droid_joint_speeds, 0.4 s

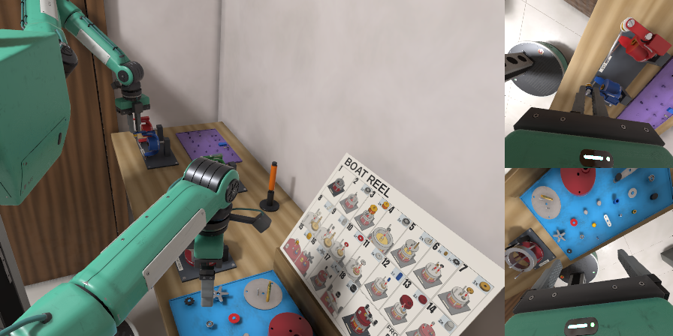R joints 69 53 -69 115 -100 98 -121, 517 -256 998, 0 0 -100, 0 -100 0, 110. L joints 49 121 -86 138 79 -54 151, 214 515 936, -1 0 -100, 77 64 0, 14. Torso joints 680. Base. Camera 530 -764 1536, 9 86 -50, 100 -6 8

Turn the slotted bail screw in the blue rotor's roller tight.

[0.00, 0.00, 0.00, 0.00, 0.00, 0.00, 0.00, 0.00, -0.12, 0.00, 0.07, 0.00, 0.00, 0.06, -1.37, 0.99, -0.001, 0.000, 0.000, 0.000]
